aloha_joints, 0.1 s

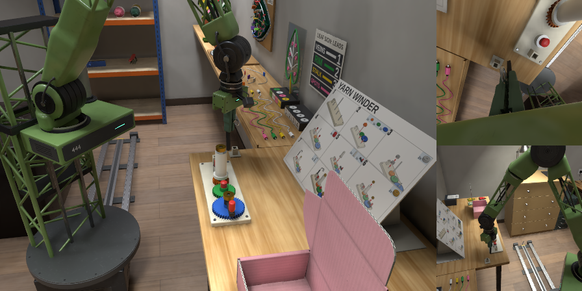R joints -12 29 123 2 30 19, 668 136 103, -3 1 -100, -14 -99 0, 3. Torso joints 586. Base. Camera 1128 -696 580, -45 75 -48, 86 51 0
[-0.214, 0.502, 2.148, 0.029, 0.522, 0.332, 0.03, 0.586, 0.000, 0.000, 0.000]

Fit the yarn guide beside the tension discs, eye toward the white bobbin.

[-0.168, 0.484, 2.174, 0.023, 0.497, 0.618, 0.00, 0.586, 0.000, 0.000, 0.000]
